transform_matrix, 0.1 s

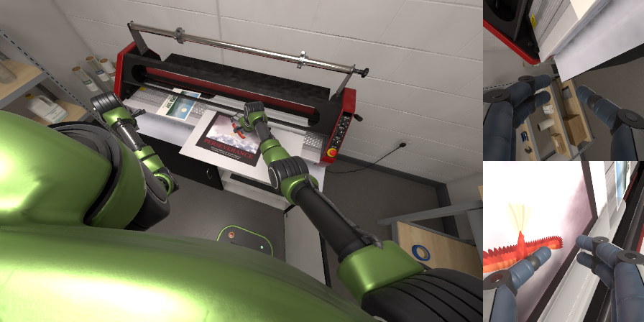R 671 268 1035, 37 68 -63, 30 55 78, 30, tips 0 -24 146, 12 23 147, -12 23 147. L 444 736 1142, 49 62 -61, -38 -48 -79, 30, tips 0 24 145, 12 -23 147, -12 -23 147. Camera 95 26 1752, 44 16 -88, 34 -94 0
right matrix: -0.881 0.299 0.366 0.671 0.473 0.555 0.685 0.268 0.002 0.776 -0.630 1.035; gripper: 0.030; thumb: 0.000 -0.024 0.146; index: 0.012 0.023 0.147; middle: -0.012 0.023 0.147
left matrix: 0.782 -0.382 0.493 0.444 -0.623 -0.479 0.618 0.736 0.000 -0.790 -0.612 1.142; gripper: 0.030; thumb: 0.000 0.024 0.145; index: 0.012 -0.023 0.147; middle: -0.012 -0.023 0.147

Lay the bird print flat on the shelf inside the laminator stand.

right matrix: -0.881 0.300 0.366 0.662 0.473 0.555 0.685 0.268 0.003 0.776 -0.631 1.033; gripper: 0.033; thumb: 0.000 -0.027 0.147
left matrix: 0.782 -0.382 0.493 0.443 -0.623 -0.479 0.618 0.736 0.000 -0.790 -0.613 1.142; gripper: 0.029
